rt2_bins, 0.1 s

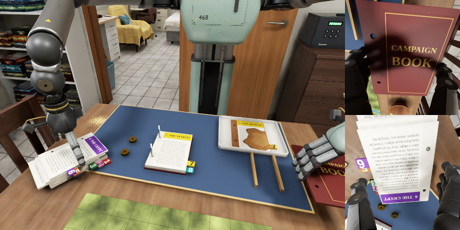R 581 -431 67, -1 -2 -100, -63 -78 2, 126, tips 0 -81 142, 23 80 143, 0 80 143, -23 79 144. L 615 292 120, 0 -4 -100, 4 100 -4, 126, tips 0 79 143, 23 -72 146, 0 -71 146, -23 -71 146. Base. Camera 1013 -24 506, -83 -15 -54, -17 99 -1

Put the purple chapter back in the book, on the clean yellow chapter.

0 128 128 124 128 128 128 8 128 130 128 128 125 127 128 125 127 128 125 127 128 128 128 128 128 128 18 128 128 128 128 128 128 128 128 128 128 128 128 128 128 128
